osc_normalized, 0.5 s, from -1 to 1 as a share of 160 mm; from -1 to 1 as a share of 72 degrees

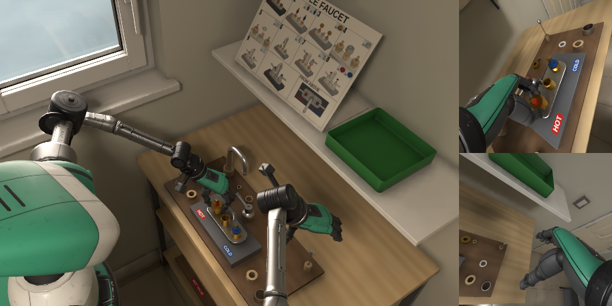R 570 27 327, 0 0 -100, 100 0 0, 96, tips 15 -12 123, 21 106 124, 4 106 125, -13 107 122, -28 104 102. L 441 349 86, 0 -1 -100, -90 43 -1, 29, tips 14 -26 124, 23 -70 125, 6 -69 125, -10 -43 56, -22 -42 51. Base. Camera 195 -479 1237, 22 65 -73, 95 -31 2

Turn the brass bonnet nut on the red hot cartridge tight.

[0.000, 0.000, 0.000, 0.000, 0.000, 0.000, -1.00, 0.000, 0.000, 0.000, 0.000, 0.000, 0.000, 0.000, 0.000, 0.000, 0.000, 0.000, 0.000, 0.000, 0.000, 0.000, 0.008, 0.000, 0.002, 0.003, 0.000, -0.373, 0.72, 0.000, 0.000, 0.000, 0.000, 0.000, 0.000, 0.000, 0.000, 0.000, 0.000, 0.000, 0.000, 0.000, 0.000, 0.000, 0.000, 0.000, 0.000]
